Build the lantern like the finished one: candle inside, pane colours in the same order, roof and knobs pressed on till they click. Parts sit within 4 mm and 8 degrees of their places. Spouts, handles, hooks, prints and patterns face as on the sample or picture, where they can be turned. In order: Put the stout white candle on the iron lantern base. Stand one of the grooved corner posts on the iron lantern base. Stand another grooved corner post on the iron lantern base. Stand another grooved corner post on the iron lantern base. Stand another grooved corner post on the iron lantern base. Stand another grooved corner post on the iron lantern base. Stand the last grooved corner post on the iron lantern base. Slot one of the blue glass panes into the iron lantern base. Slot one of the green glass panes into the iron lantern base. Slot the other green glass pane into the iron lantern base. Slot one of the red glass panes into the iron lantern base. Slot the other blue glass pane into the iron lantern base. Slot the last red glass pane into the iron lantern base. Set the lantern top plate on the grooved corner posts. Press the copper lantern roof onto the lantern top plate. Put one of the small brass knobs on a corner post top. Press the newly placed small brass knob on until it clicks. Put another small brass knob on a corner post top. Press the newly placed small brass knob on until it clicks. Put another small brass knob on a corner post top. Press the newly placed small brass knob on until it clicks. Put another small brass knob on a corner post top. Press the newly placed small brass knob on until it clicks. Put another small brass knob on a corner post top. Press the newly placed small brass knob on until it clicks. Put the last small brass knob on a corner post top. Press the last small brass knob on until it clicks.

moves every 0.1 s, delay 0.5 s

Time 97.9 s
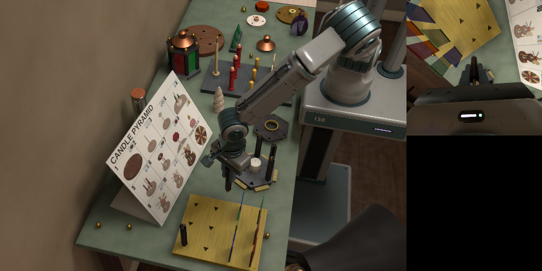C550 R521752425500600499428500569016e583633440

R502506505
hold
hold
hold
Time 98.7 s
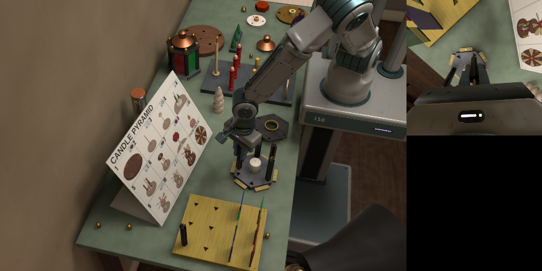C550 R530758448500600500428500569016e579626450

R500505500
R500509501
R500512501
R500511501
R500509500e496508494
R500508499e497507495
R500507500
R500506500
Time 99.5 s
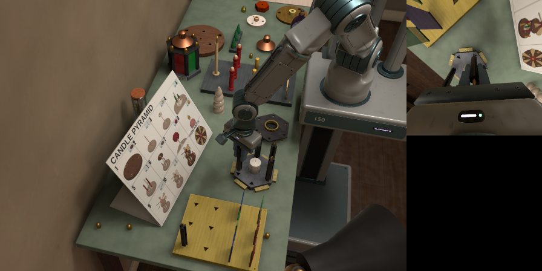C550 R530760448500600500428500569016e578627450

R500504500
R500503500
R500502500
hold
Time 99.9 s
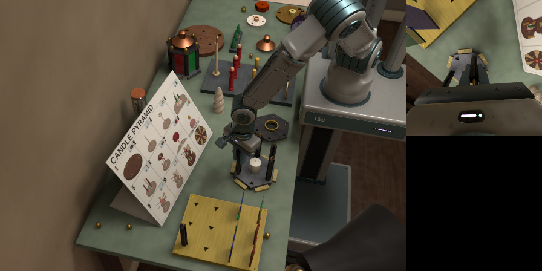C550 R530764448500600500428500569016e575630448

hold
hold
R500500500500500500516
hold
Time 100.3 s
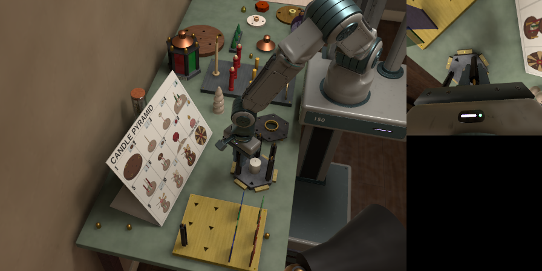C550 R530766448500600500428500569016e574632448

hold
hold
R500492500
R500479500
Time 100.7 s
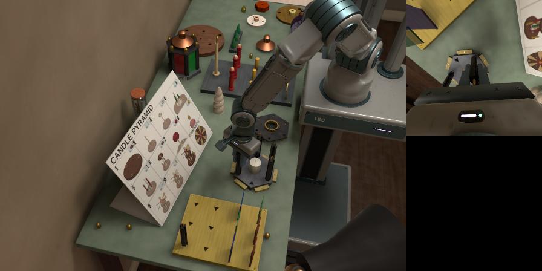C550 R530766448500600500428500569021e574632448

R500466500
R501461500
R496464495
R489474485
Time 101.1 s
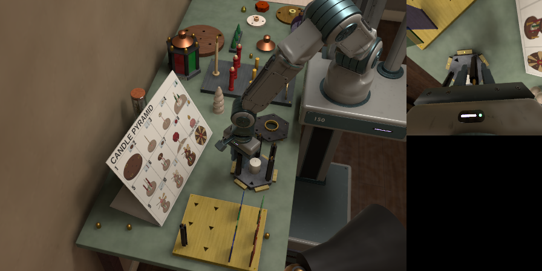C550 R530766448500600500428500569032e574632448

R481484471
R473491459
R469494453500500500503
R468496452e491526474
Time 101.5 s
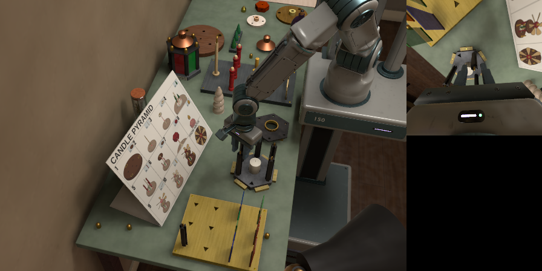C550 R530755448500600500428500570032e581625451

R471497457
R477499465
R483499474
R487499481
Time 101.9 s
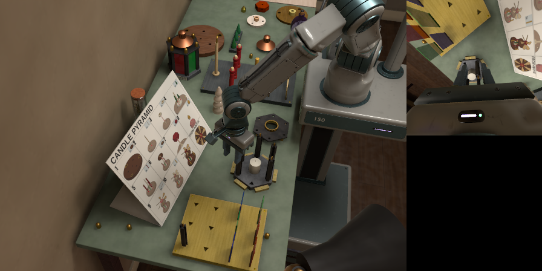C550 R521746435500600500428500570032e584626448

R485499478
R479500469
R472500459
R468502453
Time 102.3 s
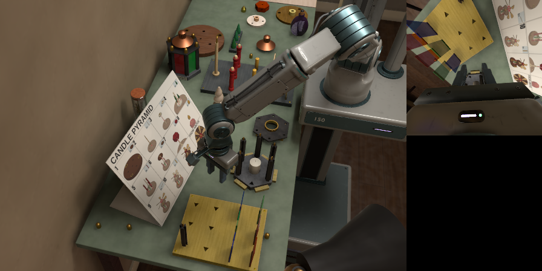C550 R510745418500600500428500569035e580636439

R468504453
R470507455
R477515464
R486525479
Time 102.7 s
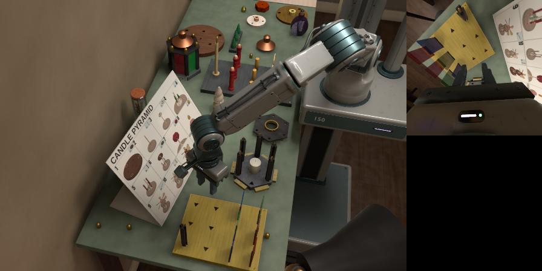C550 R502745407500600500428500569035e576643435

R494534491
R498540497
R499537500
R500527500
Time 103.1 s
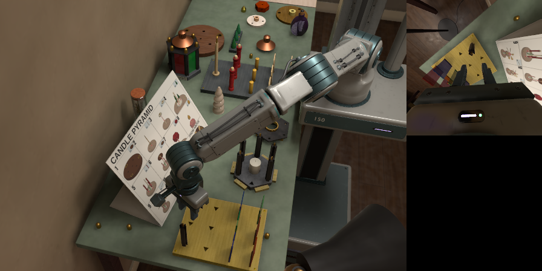C550 R491746391500600500428500569035e565662431

R500513500
R500505500
R500501500
hold
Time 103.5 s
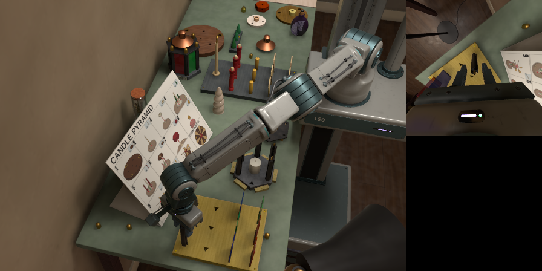C550 R487761385500600500428500570035e559676430

hold
hold
hold
hold
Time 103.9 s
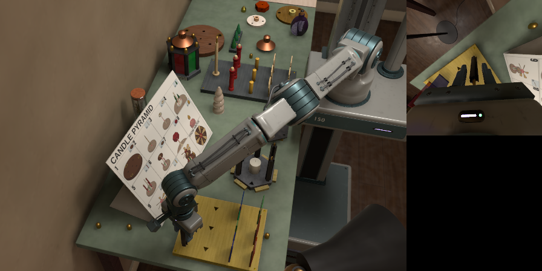C550 R487766385500600500428500569035e558681430

R500499500
R499499500501500500465
hold
R500500500500500500500
R500500500
R500498500
R500487500e505494498
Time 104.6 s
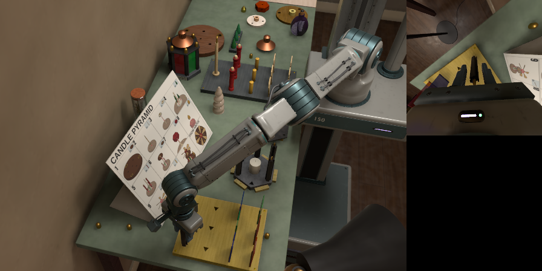C550 R487766385500600500428500569033e558680430

R503475503500498500500
R512468512500493500500
R522471523500488500500
R530478530500483500500
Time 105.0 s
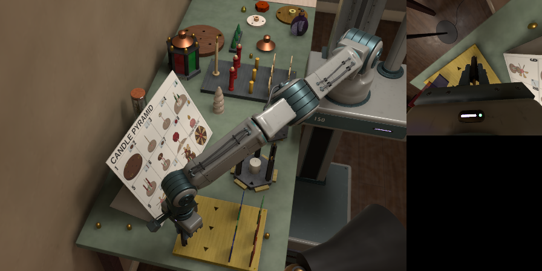C550 R487766385500600500428500569016e558681430

R534486534501481500500
R535493535501480500500
R534496535501481500500
R530498531500483499500
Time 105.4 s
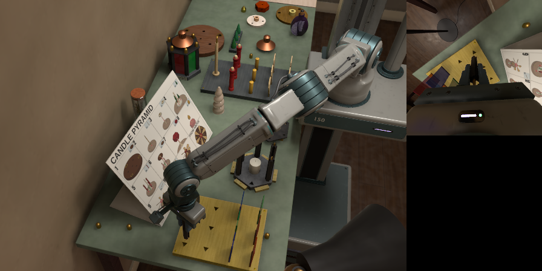C550 R489758387500600500425500566016e561673429

R525499526500486499500
R518500519501490499500
R514500514501492500500
R516500515500491500500
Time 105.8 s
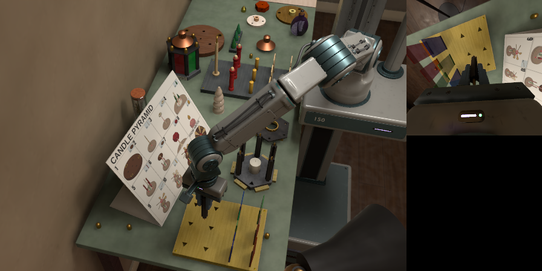C550 R502752400499600500411500545016e572651432

R521501522500488500500
R527501529500484500500
R532502533500482499500e510478518
R535503534500481499500
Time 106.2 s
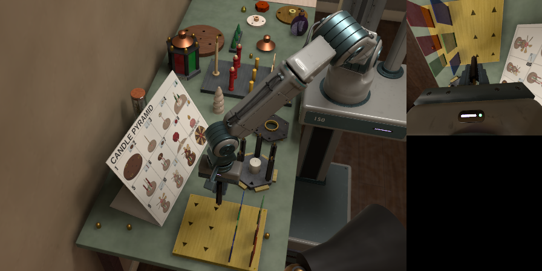C550 R513751411500600500403500525016e577639438

R534505534500481500500
R530507532500483500500
R525510527501485500500
R518511518501490499500
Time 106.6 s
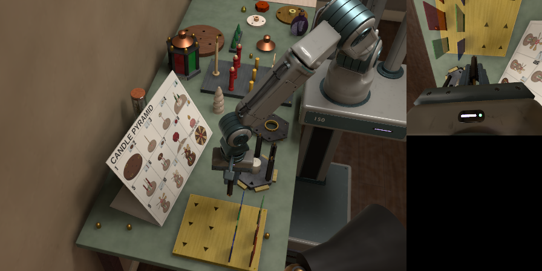C550 R523752421500600500400500505016e580632443

R510510509500494499500
R503505504500498500500
R501502501
hold
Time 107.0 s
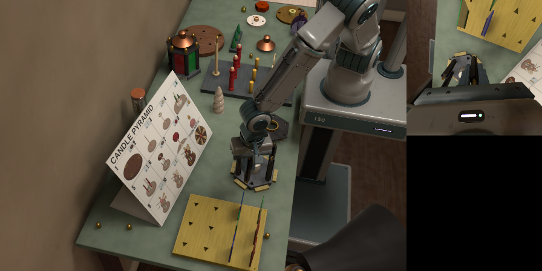C550 R536755434500600500402499480016e583624451

hold
hold
hold
hold
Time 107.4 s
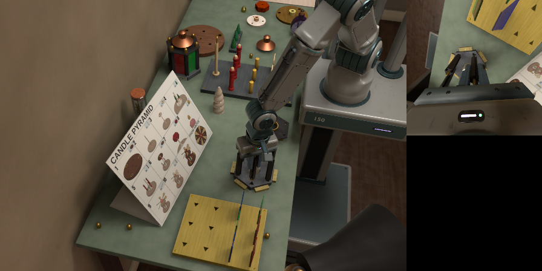C550 R540758438500600500404500472016e581623454

R500504500
R500509500
R500512500
R500511500
R500509500
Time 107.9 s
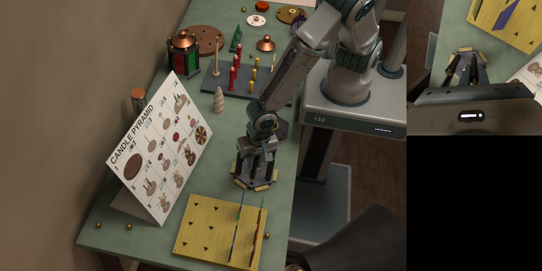C550 R540758438500600500404500472016e581623453

R500508500
R500507500
R500506500
R500505500
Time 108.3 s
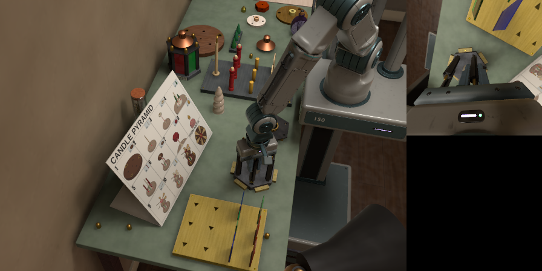C550 R540762438500600500404500472016e579625452

R500504500
hold
hold
hold
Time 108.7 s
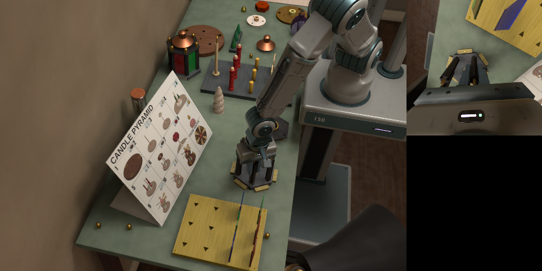C550 R540765438500600500404500472016e577627451

R500500500500500500516
hold
hold
hold
R500493500
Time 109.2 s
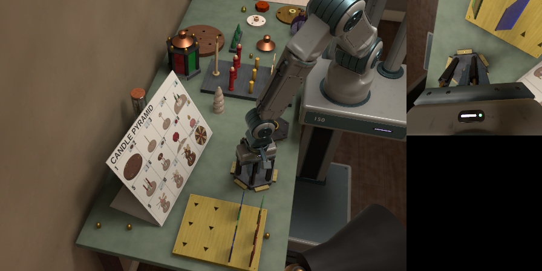C550 R540766438500600500404500472016e576628451

R500479500
R500467500
R500459500
R498464496500502500500
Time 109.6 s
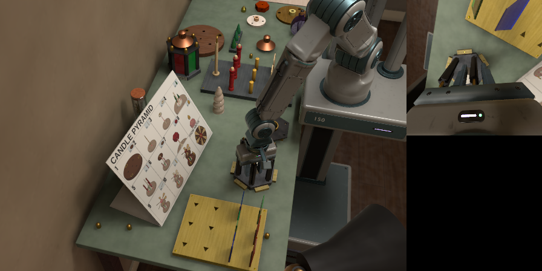C550 R540766438500600500404500472032e576628451

R495475488500506500500
R492488479500511500493e511502489
R489496471500515500500
R490501472500515500500
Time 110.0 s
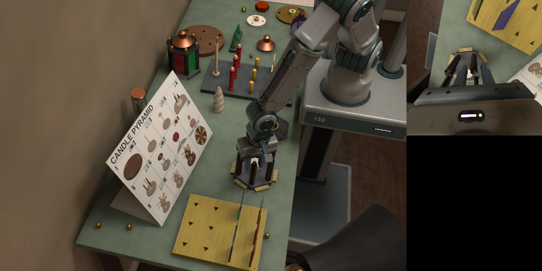C550 R540757438500600500404500472032e580624453

R492503478500512500500
R493503484500509500500
R494502484500508500500
R493505480500510500500
